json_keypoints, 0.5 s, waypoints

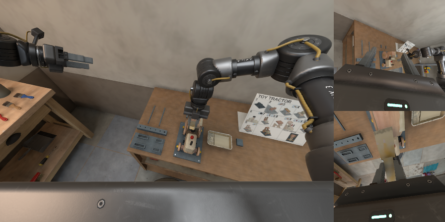R 432 -134 1066, -21 4 -98, -26 -96 1, 25. L 556 316 1334, 44 -75 -50, -43 -66 61, 70. Base. Head 0 55. Camera 121 0 1624, 57 0 -82, 0 -100 0
{"right": {"points": [457.0, -139.3, 1183.5, 437.8, -112.7, 1065.9, 426.0, -155.8, 1066.6]}, "left": {"points": [503.9, 406.1, 1394.0, 536.7, 286.4, 1362.1, 575.8, 345.7, 1306.8]}, "base": [0.0, 0.0, 0.000], "head": [-0.002, 0.959]}

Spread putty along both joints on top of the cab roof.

{"right": {"points": [489.2, -147.7, 1180.2, 467.1, -126.5, 1063.0, 458.4, -158.8, 1063.6]}, "left": {"points": [504.9, 406.2, 1393.7, 537.7, 286.5, 1361.7, 576.7, 345.8, 1306.4]}}
